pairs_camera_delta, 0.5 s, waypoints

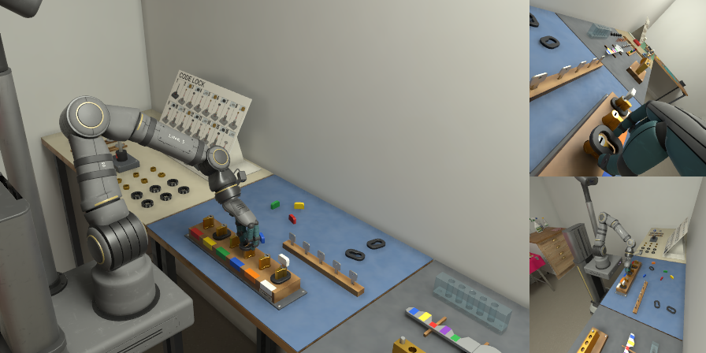R -42 162 1289, 2 89 46, 64 34 -69, 16, tips 13 20 104, 13 60 105, 5 37 54. Base. Camera 823, 1 -88 -47

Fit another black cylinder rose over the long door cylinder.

position x=+0 y=+2 z=+1 grip=-15 thumb thumb_x=+2 thumb_y=+20 thumb_z=-6 index index_x=+3 index_y=-20 index_z=-6 middle middle_x=+0 middle_y=+0 middle_z=+0 | base forward=+0 left=+0 turn_left=+0.0
